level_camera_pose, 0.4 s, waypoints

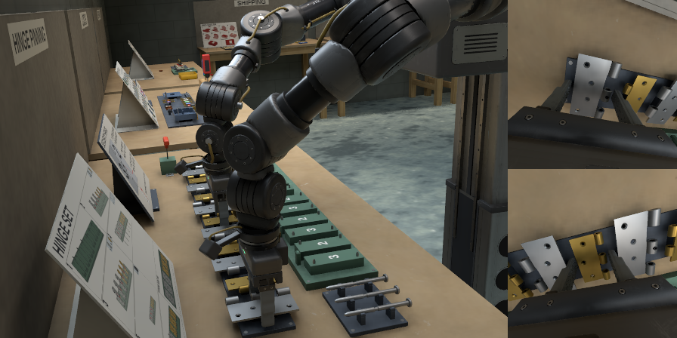R -106 492 1156, -1 100 8, -22 -9 97, 58. L -17 493 776, -2 100 8, -23 -8 97, 75. Base. Camera 514, -2 31 95, 100 6 0
R474623539499600508478491597058 L496623444498600508477492597075 B500500500

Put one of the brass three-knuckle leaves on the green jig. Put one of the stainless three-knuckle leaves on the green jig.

R474623539499600508478491597040 L496623444498600508477492597055
